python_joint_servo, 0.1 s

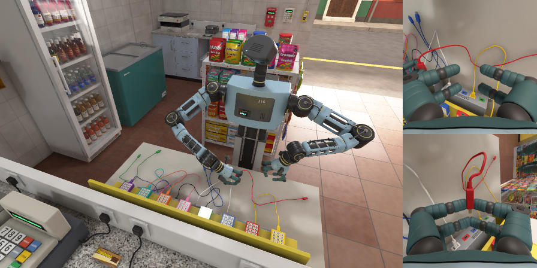R joints 53 43 -80 105 98 -50 -38, 375 9 133, -17 71 -69, 18 71 68, 3, tips 19 -9 106, 19 10 107, -19 4 109, -19 -4 109. L joints 47 74 -69 139 77 -65 -24, 311 151 167, 0 -37 -93, -8 92 -37, 28, tips 19 22 109, 19 -22 109, -19 -22 109, -19 22 109. Torso joints 783. Base. Camera 1133 87 1013, -75 -28 -61, -35 94 0
right.servo_j([0.923, 0.744, -1.398, 1.836, 1.709, -0.877, -0.664])
right.gripper.move(0.003)
right.move_thumb(0.019, -0.009, 0.106)
right.move_index(0.019, 0.010, 0.107)
right.move_middle(-0.019, 0.004, 0.109)
right.move_ring(-0.019, -0.004, 0.109)
left.servo_j([0.825, 1.293, -1.209, 2.426, 1.348, -1.137, -0.422])
left.gripper.move(0.028)
left.move_thumb(0.019, 0.022, 0.109)
left.move_index(0.019, -0.022, 0.109)
left.move_middle(-0.019, -0.022, 0.109)
left.move_ring(-0.019, 0.022, 0.109)
torso.move(0.783)
base.move(0.000, 0.000, 0.000)

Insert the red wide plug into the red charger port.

right.servo_j([0.923, 0.744, -1.398, 1.836, 1.710, -0.877, -0.665])
right.gripper.move(0.000)
right.move_thumb(0.019, 0.005, 0.094)
right.move_index(0.019, -0.011, 0.085)
right.move_middle(-0.019, -0.019, 0.082)
right.move_ring(-0.019, 0.018, 0.083)
left.servo_j([0.761, 1.202, -1.210, 2.423, 1.310, -0.947, -0.331])
